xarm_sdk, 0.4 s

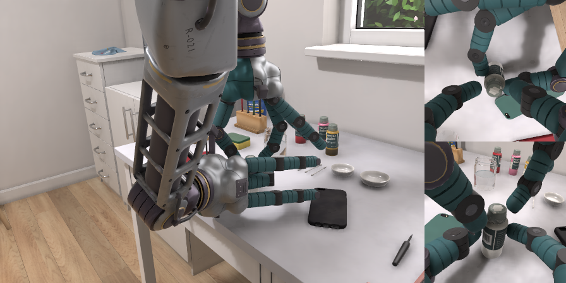R 885 161 55, 88 39 -27, 43 -89 12, 36, tips 0 -36 230, 37 160 210, 0 29 232, -37 157 213. L 894 166 105, 0 -1 -100, -91 42 0, 41, tips 0 36 232, 37 -164 207, 0 -33 234, -37 -164 207. Camera 358 -482 440, 52 79 -34, 82 -57 -6
right.set_servo_cartesian([885.2, 160.6, 55.4, 156.8, -72.9, 48.1])
right.set_gripper_position(152)
right.move_thumb(0.0, -35.9, 230.1)
right.move_index(36.8, 160.2, 209.7)
right.move_middle(0.0, 28.6, 232.1)
right.move_ring(-36.8, 157.1, 213.0)
left.set_servo_cartesian([894.0, 165.8, 105.0, -179.8, -0.3, -114.8])
left.set_gripper_position(173)
left.move_thumb(0.0, 36.2, 231.9)
left.move_index(36.8, -164.1, 206.7)
left.move_middle(0.0, -33.2, 234.2)
left.move_ring(-36.8, -164.1, 206.7)

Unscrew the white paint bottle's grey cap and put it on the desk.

right.set_servo_cartesian([887.1, 160.2, 56.0, 156.8, -72.6, 48.0])
right.set_gripper_position(211)
right.move_thumb(0.0, -40.2, 231.8)
right.move_index(36.9, 164.5, 206.6)
right.move_middle(0.0, 38.1, 234.4)
right.move_ring(-36.9, 160.9, 210.0)
left.set_servo_cartesian([893.8, 165.9, 105.2, -179.7, -0.2, -114.8])
left.set_gripper_position(175)
left.move_thumb(0.0, 36.3, 231.6)
left.move_index(36.9, -164.7, 206.3)
left.move_middle(0.0, -33.6, 234.3)
left.move_ring(-36.9, -164.7, 206.3)
